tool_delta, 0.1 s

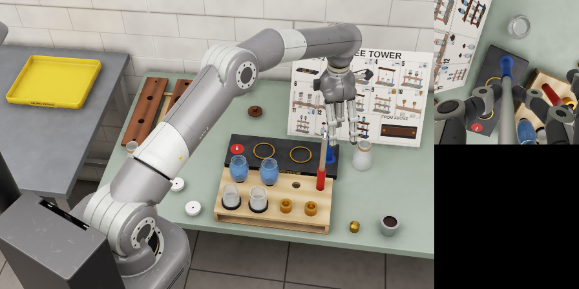R 253 1244 1230, 0 100 -1, 17 -1 -99, 12, tips 0 -18 176, 30 94 177, 0 17 178, -30 96 176. Base. Camera 1451, -5 74 68, 100 7 0

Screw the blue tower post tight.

R500499500501500482503t500497500i500500500m500502500r500500500
